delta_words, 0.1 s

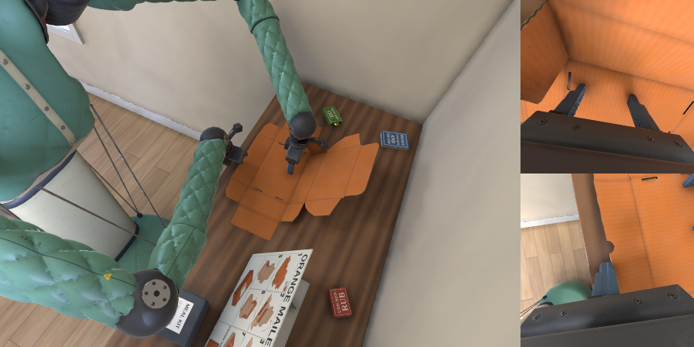R -51 923 636, 32 90 29, 89 -17 -42, 0. L 157 926 631, 0 100 0, -41 0 -91, 76. Base. Camera 1801, 3 85 53, 100 -3 0

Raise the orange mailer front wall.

R right 3 up 7 near 1 tipnear 2 cw 1 tipright 7 L left 3 down 9 away 2 tipaway 0 open 1 B500500500
